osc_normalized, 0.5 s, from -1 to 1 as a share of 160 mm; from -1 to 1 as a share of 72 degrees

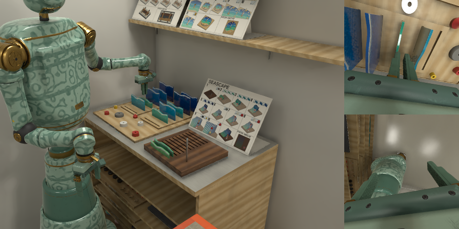R 333 -241 922, 0 0 -100, 0 -100 0, 110. L 169 624 991, 1 -1 -100, -50 -87 0, 9. Base. Camera 1010 -1096 1707, -32 85 -41, 93 36 1

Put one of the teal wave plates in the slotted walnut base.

[0.000, 0.000, 0.000, 0.000, 0.000, 0.000, -1.00, -0.076, 0.108, -0.067, 0.000, 0.000, 0.000, 0.83, 0.000, 0.000, 0.000]
